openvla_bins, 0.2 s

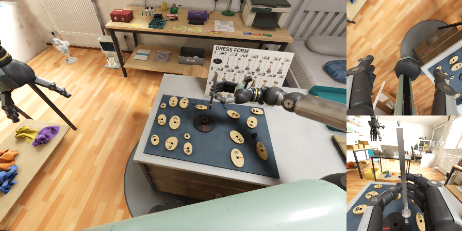R 183 -103 655, -97 -10 21, 19 -86 47, 4, tips 0 -12 144, 23 10 146, 0 10 146, -23 10 147. L -425 -40 475, 0 61 79, 82 -45 35, 126, tips 0 76 145, 23 -74 147, 0 -74 147, -23 -74 147. Base. Camera 681, 0 -61 -79

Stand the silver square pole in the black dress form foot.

123 146 137 106 115 140 0 128 128 128 128 128 128 128 128 128 128 128 128 128 128 128 128 128 128 255 128 128 128 128 128 128 128 128 128 128 128 128 128 128 128
